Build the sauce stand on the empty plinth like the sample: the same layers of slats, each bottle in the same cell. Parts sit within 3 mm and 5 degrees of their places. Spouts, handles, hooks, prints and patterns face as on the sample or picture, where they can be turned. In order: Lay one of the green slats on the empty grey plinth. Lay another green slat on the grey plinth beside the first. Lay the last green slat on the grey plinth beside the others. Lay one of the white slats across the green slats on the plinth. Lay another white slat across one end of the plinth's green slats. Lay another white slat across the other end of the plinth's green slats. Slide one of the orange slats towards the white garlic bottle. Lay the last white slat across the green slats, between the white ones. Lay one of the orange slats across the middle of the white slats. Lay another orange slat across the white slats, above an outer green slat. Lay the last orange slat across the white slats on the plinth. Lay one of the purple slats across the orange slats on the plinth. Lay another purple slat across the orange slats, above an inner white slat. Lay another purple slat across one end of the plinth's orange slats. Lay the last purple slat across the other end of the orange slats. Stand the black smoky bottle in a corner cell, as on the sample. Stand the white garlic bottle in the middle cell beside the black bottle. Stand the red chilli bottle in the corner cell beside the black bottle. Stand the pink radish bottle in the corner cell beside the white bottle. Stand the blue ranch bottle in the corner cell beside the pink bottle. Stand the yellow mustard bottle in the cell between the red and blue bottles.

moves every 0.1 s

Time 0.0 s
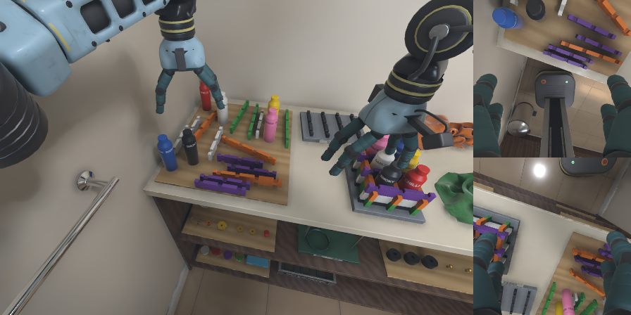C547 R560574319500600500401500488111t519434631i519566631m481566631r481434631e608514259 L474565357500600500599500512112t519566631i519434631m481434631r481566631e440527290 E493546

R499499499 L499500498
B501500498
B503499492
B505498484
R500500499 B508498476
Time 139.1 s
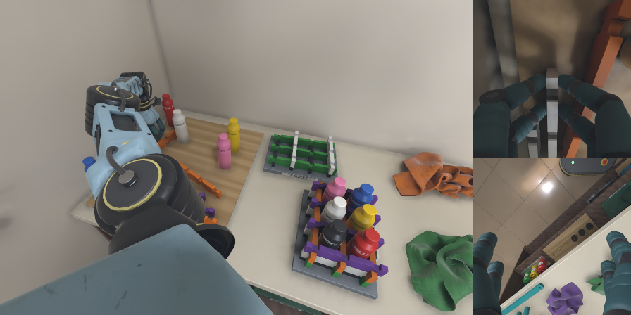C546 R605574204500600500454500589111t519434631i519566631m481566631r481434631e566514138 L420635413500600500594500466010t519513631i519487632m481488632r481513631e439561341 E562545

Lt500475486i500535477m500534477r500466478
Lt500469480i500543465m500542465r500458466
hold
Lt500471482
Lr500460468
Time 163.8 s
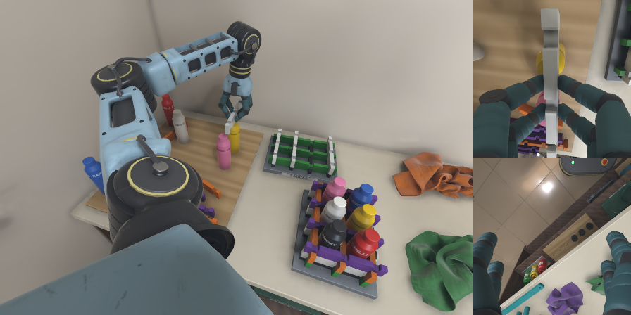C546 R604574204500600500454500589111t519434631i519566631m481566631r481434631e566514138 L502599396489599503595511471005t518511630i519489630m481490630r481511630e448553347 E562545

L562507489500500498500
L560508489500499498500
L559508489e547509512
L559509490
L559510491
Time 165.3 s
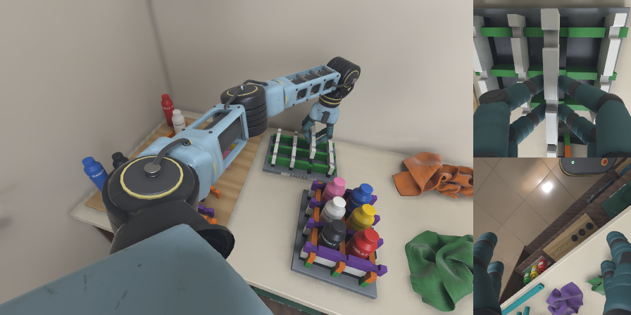C546 R604574204500600500454500589111t519434631i519566631m481566631r481434631e565514137 L565618388492600501596508473005t518511630i519489630m481490630r481511630e505564345 E562545

L507526500
L501518500
L499509500
hold
hold
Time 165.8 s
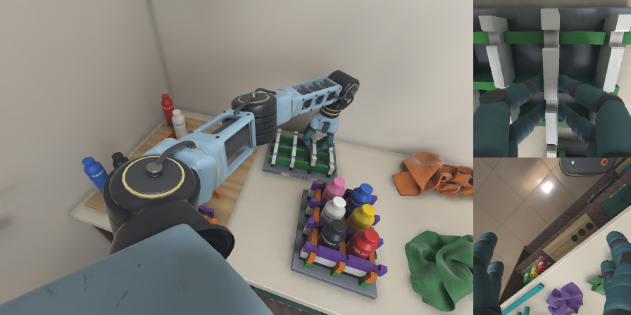C546 R604574204500600500454500589111t519434631i519566631m481566631r481434631e565514137 L567626388492600502596508473005t518511630i519489630m481490630r481511630e509566343 E562545

hold
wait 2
L498499499
L497498498
hold
hold
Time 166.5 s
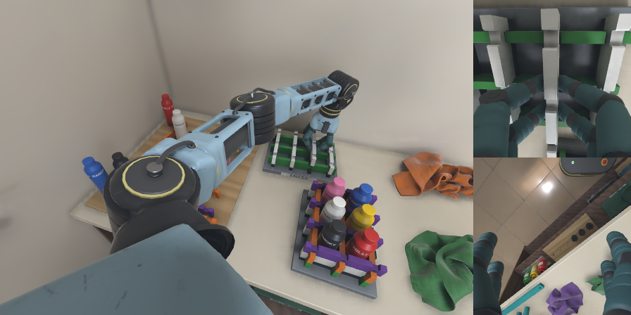C546 R604574204500600500454500589111t519434631i519566631m481566631r481434631e565514137 L567626388492600502596508473005t518511630i519489630m481490630r481511630e508566343 E562545

L499499499
hold
hold
L499501499501500501500
L498503498501500502500t501474484m500540466r500459466
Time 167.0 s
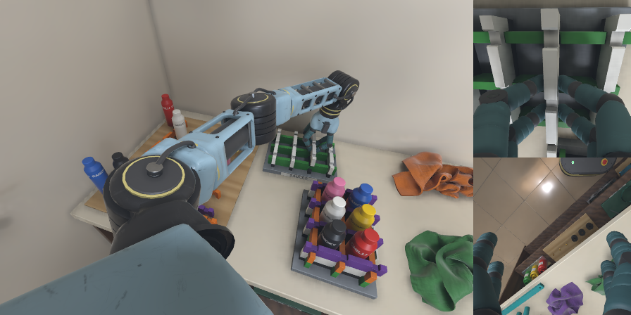C546 R604574204500600500454500589111t519434631i519566631m481566631r481434631e565514137 L567626388492600502596509473005t518511630i519489630m481490630r481511630e509566343 E562545

L499506498501500502500
L499508498501501502500
L499509499
L498510499
L498510499
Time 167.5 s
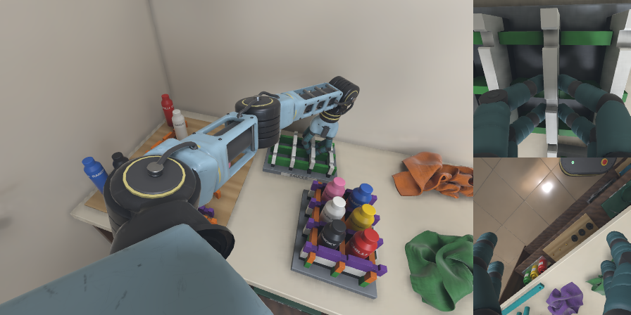C546 R604574204500600500454500589111t519434631i519566631m481566631r481434631e565514137 L567630388489599503595511472005t519511629i519489630m481490630r481511630e510567342 E562545

L498509499
hold
L499502499
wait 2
Lt500480489i500533478m500533477r500466477
Lt500493497i500512494m500513494r500487494
Lt500501500i500499500m500499500r500501500
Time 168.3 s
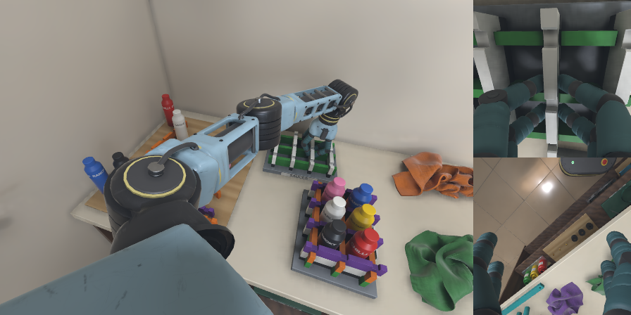C546 R604574204500600500454500589111t519434631i519566631m481566631r481434631e566514138 L567632388489599504595511472007t519511630i519488630m481489630r481512630e511568342 E562545

Lt500503500i500497500m500497500r500503500
L499501499t500503500i500497500m500497500r500503500
hold
L499498499
L498492499i500498500m500497500r500501500
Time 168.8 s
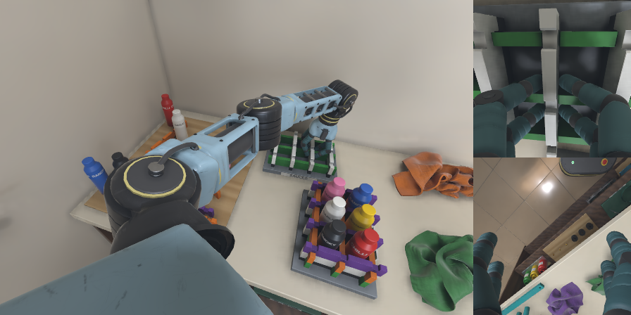C546 R604574204500600500454500589111t519434631i519566631m481566631r481434631e565514137 L567632388489599503595511472013t519515630i519485630m481486631r481515630e511568341 E562545

L498485499t500502501r500501500
L497471498500499500500m500497500r500502500
L495458497t499502501i500498501
L489450497500497500500
L484450496500495501500r500501501
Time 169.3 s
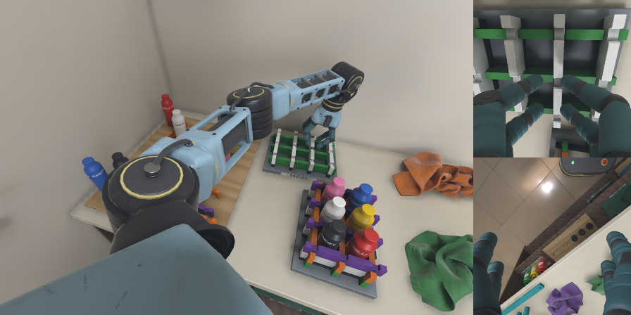C546 R604574204500600500454500589111t519434631i519566631m481566631r481434631e565514137 L565617388489599504596511474018t518517631i519483631m481483631r481517631e507564345 E562545

L478457494500493501500t500501500
L474466493500492501500
L470475492500490501500
L467483492499489501500
L464490491499488501500
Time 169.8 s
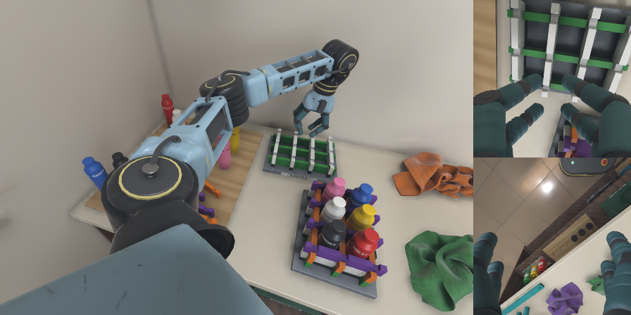C546 R604574204500600500454500589111t519434631i519566631m481566631r481434631e566514137 L554605385488599503598512487019t519518631i519482631m481483631r481518631e494560350 E562545

L462493491499488501500
L459495490499487502500
L457496489499486502500
L454496488499485502500
L451496488499484502500
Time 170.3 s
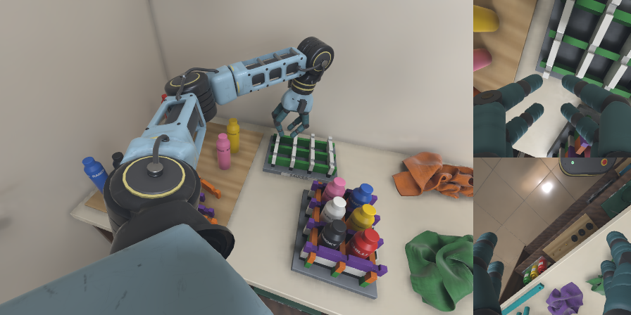C546 R604574204500600500454500589111t519434631i519566631m481566631r481434631e566514137 L537603381486599500599514506019t519518631i519482631m481483631r481518631e476560353 E562545

L448495487499483502500
L446495487499482502500
L445495486499481502500
L444495486498481502500
L444495486498481502500
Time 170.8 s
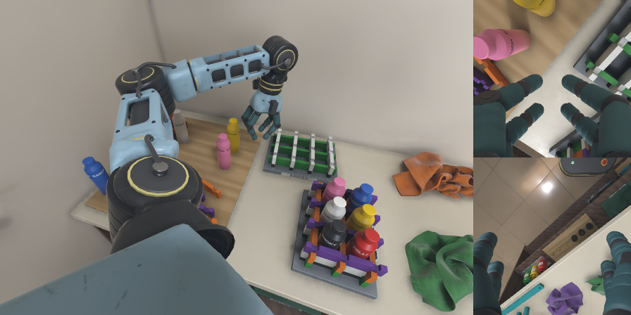C546 R604574204500600500454500589111t519434631i519566631m481566631r481434631e566514138 L514601376485599496593516532019t519518631i519482631m481483631r481518631e455556349 E562545

L444494487498481501500
L444494487498482501500
L444494486498482502500e457486473
L444495486498482502500
L445496486498481502500
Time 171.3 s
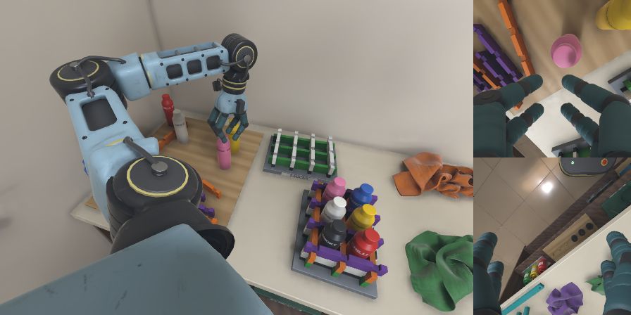C546 R604574204500600500454500589111t519434631i519566631m481566631r481434631e566514138 L491599371485598490582518555019t519518631i519482631m481483631r481518631e435549339 E562545

L444500486498481501500
L445506487499481501500
L451521488499484501500
L460535490499487501500e481496475
L472547493499491501500e490499486
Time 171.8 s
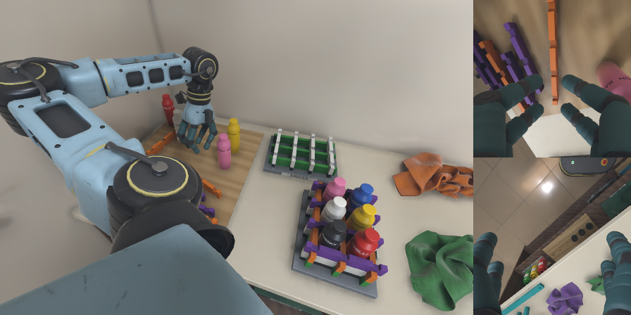C546 R605574204500600500454500589111t519434631i519566631m481566631r481434631e567514138 L471607367487598485566520572019t519518631i519482631m481483631r481518631e422544325 E562545

L481552495499494501500e496503495
L489551497
L494546498500498500500
L498535498
L498524498
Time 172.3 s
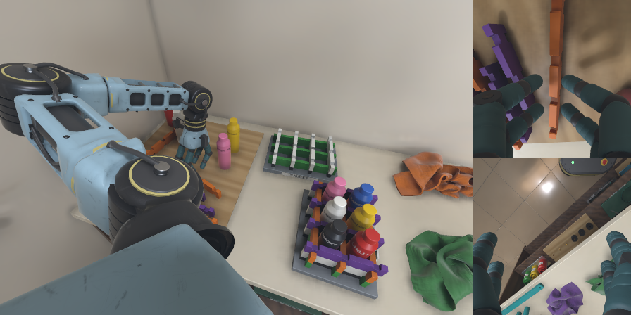C546 R605574204500600500454500589111t519434631i519566631m481566631r481434631e566514138 L467626366487598483562521575019t519518631i519482631m481483631r481518631e422545325 E562545

L499512499501500500500
hold
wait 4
L500499499
L501500499
hold
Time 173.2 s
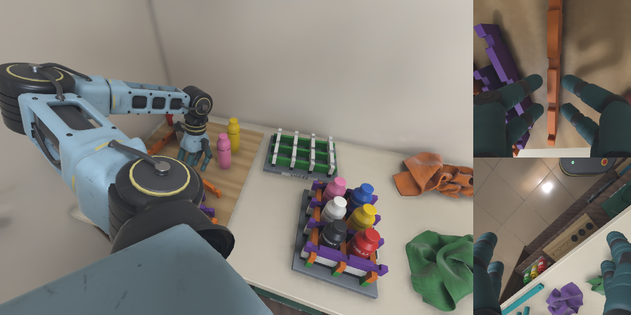C546 R605574204500600500454500589111t519434631i519566631m481566631r481434631e566514138 L467628366487598484563521575019t519518631i519482631m481483631r481518631e423545326 E562545

hold
hold
L498502497
L496506495
L496512495
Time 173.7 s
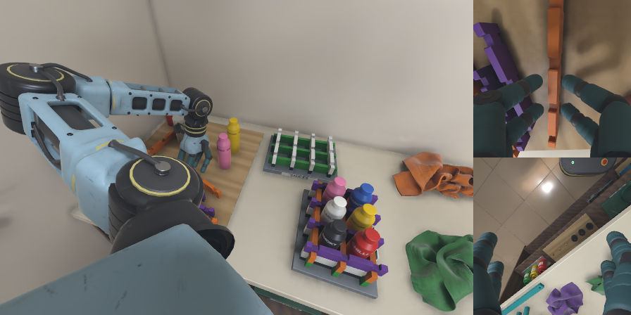C546 R605574204500600500454500589111t519434631i519566631m481566631r481434631e566514138 L466630365487598484563521575019t519518631i519482631m481483631r481518631e423545326 E562545

L497516497
L498516498
L499512499501501500500
L500507499
L500503499
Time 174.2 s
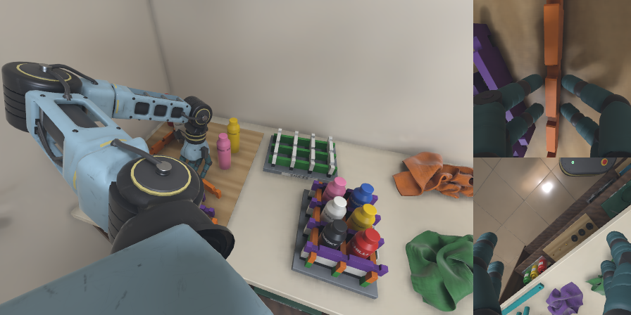C546 R605574204500600500454500589111t519434631i519566631m481566631r481434631e566514138 L466635365486598484563521575019t519518631i519482631m481483631r481518631e424545327 E562545

L500500499500500500500
hold
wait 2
Lt500496501i500505500m500504501r500494500
hold
Lt500495500i500505500m500504500r500494500
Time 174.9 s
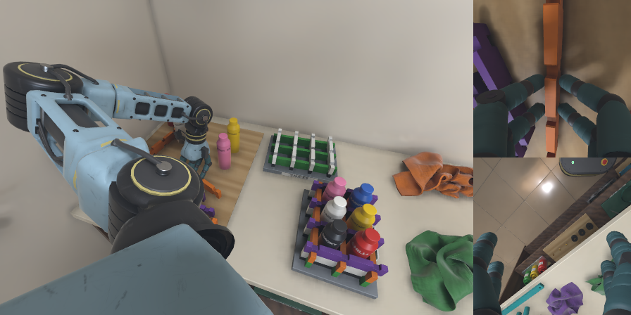C546 R605574204500600500454500589111t519434631i519566631m481566631r481434631e566514138 L466635365486598484563521575012t519514632i519486631m481486631r481514632e424546328 E562545

Lt500494500i500506500m500505500r500494500
Lt500494500i500501500m500506500r500499500
L499500499t500493497i500511495m500511496r500489495
Lt500482489i500529483m500528483r500472483
Lt500472481i500542468m500541468r500459468
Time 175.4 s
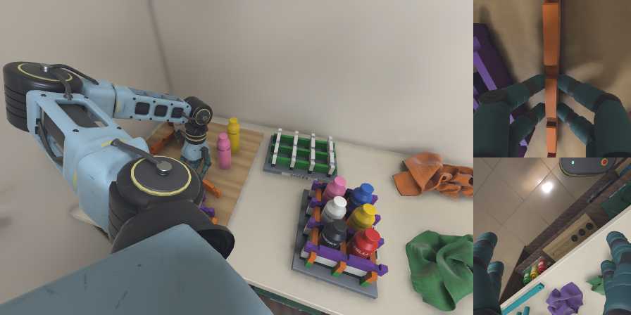C546 R605574204500600500454500589111t519434631i519566631m481566631r481434631e566514138 L466635365486598484563521575006t519510631i519488631m481489631r481511631e424546328 E562545

Lt500470480i500543465m500542465r500457464
Lt500471481m500541466r500458465
L500496499t500472481e498502498
L500490499e496503496
L500477499
